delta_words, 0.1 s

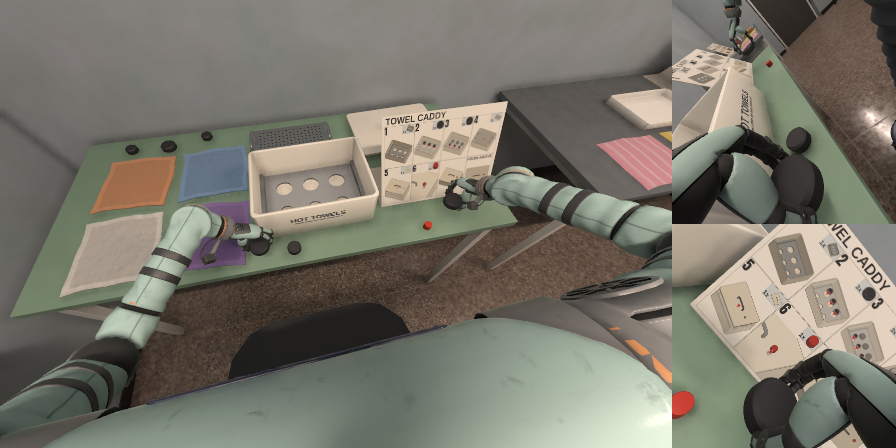R 378 603 448, 0 100 0, -24 0 97, 53, tips 13 10 105, 18 76 107, 4 74 106. L -228 634 304, -1 100 -1, -92 -1 -40, 53, tips 13 -10 105, 17 -76 107, 3 -74 106. Base. Camera 1491, 0 86 51, 100 0 0

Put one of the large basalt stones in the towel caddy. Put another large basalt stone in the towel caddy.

R left 30 up 24 near 8 ccw 2 close 15t499512499i500498501m500490499 L right 2 up 22 near 1 ccw 2 close 15t499488499i500501500m501511499
